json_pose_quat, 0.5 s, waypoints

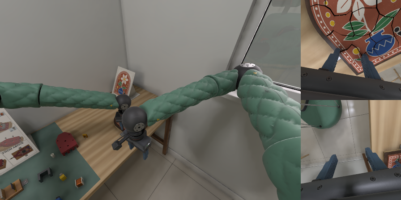R 455 -13 903, 0 0 -100, 73 69 0, 70. L 692 41 798, 0 0 -100, -13 -99 0, 54. Base. Camera 150 -15 1427, 78 -13 -61, -17 -99 0
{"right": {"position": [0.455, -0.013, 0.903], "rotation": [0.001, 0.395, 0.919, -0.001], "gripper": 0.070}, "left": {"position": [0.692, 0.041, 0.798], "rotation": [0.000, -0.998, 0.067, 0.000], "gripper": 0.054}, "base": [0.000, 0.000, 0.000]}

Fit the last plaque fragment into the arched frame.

{"left": {"position": [0.692, 0.042, 0.813], "gripper": 0.069}}
